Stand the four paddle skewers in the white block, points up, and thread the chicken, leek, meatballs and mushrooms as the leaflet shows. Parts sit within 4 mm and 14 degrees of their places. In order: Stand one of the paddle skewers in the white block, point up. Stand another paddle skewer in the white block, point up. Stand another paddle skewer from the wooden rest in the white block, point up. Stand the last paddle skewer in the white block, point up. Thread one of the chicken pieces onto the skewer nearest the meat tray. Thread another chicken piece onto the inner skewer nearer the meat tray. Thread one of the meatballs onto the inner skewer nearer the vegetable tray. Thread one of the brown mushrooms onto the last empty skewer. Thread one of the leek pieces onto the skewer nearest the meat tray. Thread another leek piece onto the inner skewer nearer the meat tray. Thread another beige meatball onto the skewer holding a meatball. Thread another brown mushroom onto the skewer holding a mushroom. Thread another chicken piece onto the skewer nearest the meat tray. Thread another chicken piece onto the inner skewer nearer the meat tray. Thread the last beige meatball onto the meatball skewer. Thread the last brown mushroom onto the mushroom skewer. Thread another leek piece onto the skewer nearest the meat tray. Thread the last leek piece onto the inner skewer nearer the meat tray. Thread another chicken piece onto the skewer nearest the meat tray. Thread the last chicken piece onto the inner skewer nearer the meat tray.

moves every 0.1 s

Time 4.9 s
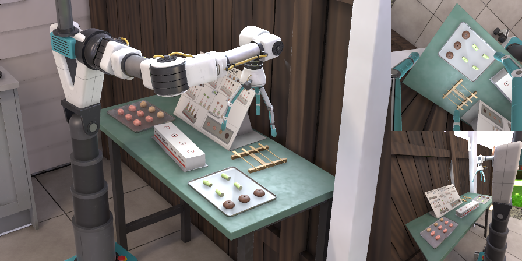C527 R547729702500600500432500574175t500404700i583548700m417548700e482661641

R498499500
R496497502501497499500t500506500i495497500m505497500
R493493505503492497500t500512500i490494500m510494500
R490490507504488495500t500512500i490494500m510494500
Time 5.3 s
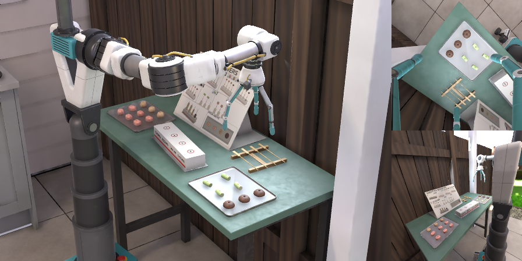C527 R547729703501600501430500571165t500411700i577544700m423544700e481660641

R489488508504486494500t500511500i491495500m509495500
R489489508504486494500t500511500i490495500m510495500
R489489508504486494500t500511500i491495500m509495500
R489489508504486494500t500511500i491495500m509495500
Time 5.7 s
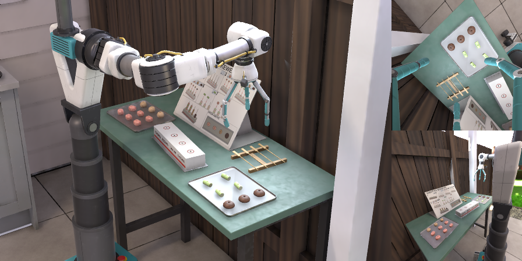C527 R543725706509599508417503556132t500428700i563537700m437537700e475658638

R489488508504486494500t500511500i491494500m509494500
R489489508503486494500t500511500i491494500m509494500
R490490508503486494500t500511500i490494500m510494500
R489490508503486493500t500511500i490495500m510495500
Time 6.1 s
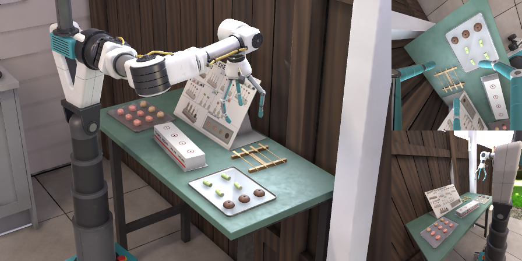C527 R540721710515598514409508541103t500443700i551529700m449529700e469658635

R490489508503487493500t500511500i490495500m510495500
R489489508502487493500t500512500i490494500m510494500e484506492
R489489509502487492500t500512500i490494500m510494500
R490490509502486492500t500512500i490494500m510494500
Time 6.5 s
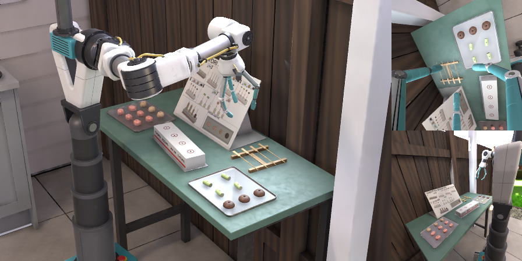C527 R538718712520596518405515528076t500457700i539523700m460523700e464659633

R489490509502486492500t500512500i489494500m511494500
R490489508501487492500t500512500i489494500m511494500
R490489508501487492500t500513500i489494500m511494500
R490489508501487492500t500513500i489494500m511494500
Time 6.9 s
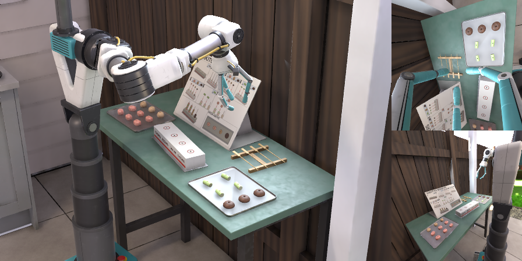C527 R534714716527593525404525510040t500476700i524514700m476514700e459660631

R490490508501487492500t500513500i489493500m511493500
R491492507501490493500t500506500i489494500m511494500
R495495505501494496500t500504500i495497500m505497500
Rt500503499i498498499m502498499
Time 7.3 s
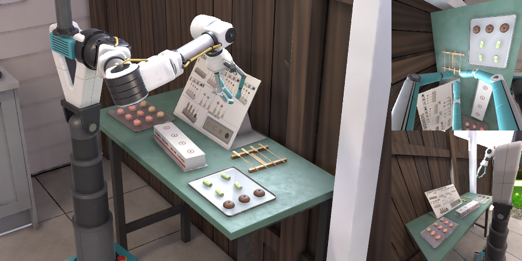C527 R532712718531591529405533499017t500486700i513508700m487508700e454662630

Rt500501500i499499500m501499500
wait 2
Ri499500500m501500500
hold
R498498502
R498497502
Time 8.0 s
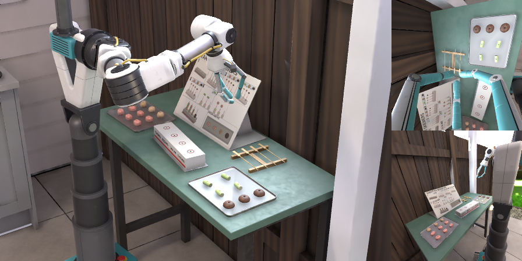C527 R532712718531591529405532499015t500486700i512507700m488507700e454662629

hold
hold
hold
B499499498
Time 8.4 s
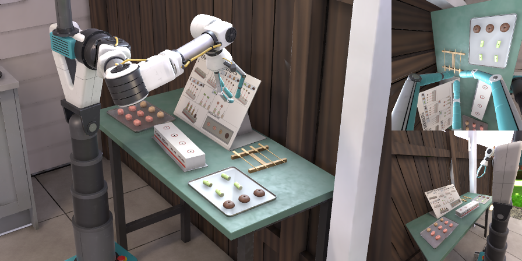C527 R532711718531591529405532499015t500486700i512507700m488507700e454662629

B496495489
R499499501 B491489476
B489486470
B492489478
